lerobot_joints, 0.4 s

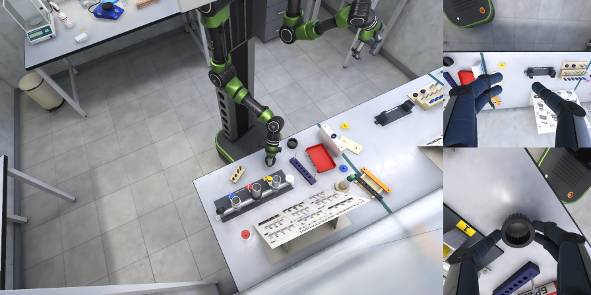R joints -7 -8 81 -41 -58 -101, 426 -238 37, 0 0 -100, -60 80 0, 48, tips 0 -33 145, 12 32 146, -12 32 147. L joints 5 -3 135 -38 -98 -129, 449 324 386, 19 5 -98, 34 93 12, 48, tips 0 33 145, 12 -32 147, -12 -32 146. Torso joints 831. Base. Camera 764 -712 1218, -42 24 -87, 65 75 -10
{"right_j1.pos": -7.4, "right_j2.pos": -7.7, "right_j3.pos": 80.8, "right_j4.pos": -41.3, "right_j5.pos": -58.1, "right_j6.pos": -101.4, "right_grip.pos": 38, "right_thumb_x.pos": 0.0, "right_thumb_y.pos": -32.9, "right_thumb_z.pos": 145.2, "right_index_x.pos": 11.5, "right_index_y.pos": 32.1, "right_index_z.pos": 146.5, "right_middle_x.pos": -11.5, "right_middle_y.pos": 32.5, "right_middle_z.pos": 146.6, "left_j1.pos": 4.7, "left_j2.pos": -2.8, "left_j3.pos": 134.7, "left_j4.pos": -37.8, "left_j5.pos": -97.6, "left_j6.pos": -129.1, "left_grip.pos": 38, "left_thumb_x.pos": 0.0, "left_thumb_y.pos": 33.4, "left_thumb_z.pos": 145.4, "left_index_x.pos": 11.5, "left_index_y.pos": -31.9, "left_index_z.pos": 146.7, "left_middle_x.pos": -11.5, "left_middle_y.pos": -32.1, "left_middle_z.pos": 146.1, "t1.pos": 831.0, "forward.pos": 0.0, "left.pos": 0.0, "turn_left.pos": 0.0}

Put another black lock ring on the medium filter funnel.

{"right_j1.pos": -0.8, "right_j2.pos": -9.2, "right_j3.pos": 94.0, "right_j4.pos": -35.1, "right_j5.pos": -62.7, "right_j6.pos": -116.7, "right_grip.pos": 26, "right_thumb_x.pos": 0.0, "right_thumb_y.pos": -19.9, "right_thumb_z.pos": 142.0, "right_index_x.pos": 11.5, "right_index_y.pos": 20.6, "right_index_z.pos": 144.5, "right_middle_x.pos": -11.5, "right_middle_y.pos": 20.5, "right_middle_z.pos": 144.7, "left_j1.pos": 4.7, "left_j2.pos": -2.8, "left_j3.pos": 134.6, "left_j4.pos": -37.8, "left_j5.pos": -97.6, "left_j6.pos": -129.1, "left_grip.pos": 38, "left_thumb_x.pos": 0.0, "left_thumb_y.pos": 33.6, "left_thumb_z.pos": 145.4, "left_index_x.pos": 11.5, "left_index_y.pos": -32.4, "left_index_z.pos": 146.8, "left_middle_x.pos": -11.5, "left_middle_y.pos": -32.9, "left_middle_z.pos": 146.2, "t1.pos": 831.0, "forward.pos": 0.0, "left.pos": 0.0, "turn_left.pos": 0.0}
